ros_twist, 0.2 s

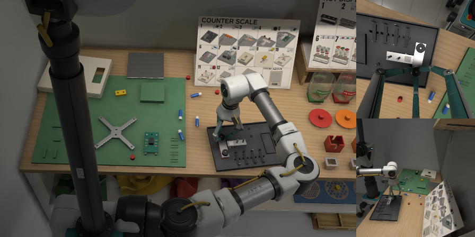R 557 -369 824, 0 0 -100, 15 99 0, 23, tips 0 -16 198, 16 10 199, -16 11 198. Base. Camera -349 -182 2161, 59 -1 -81, 5 -100 5

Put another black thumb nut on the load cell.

twist: {linear: {x: -0.001, y: 0.001, z: 0.016}, angular: {x: -0.01, y: -0.02, z: 2.08}}
gripper: {position: 0.021}
thumb: {thumb_x: 0.000, thumb_y: 0.000, thumb_z: 0.000}
index: {index_x: 0.000, index_y: 0.000, index_z: 0.000}
middle: {middle_x: 0.000, middle_y: 0.000, middle_z: 0.000}
cmd_vel: {linear: {x: 0.000, y: 0.000}, angular: {z: 0.00}}
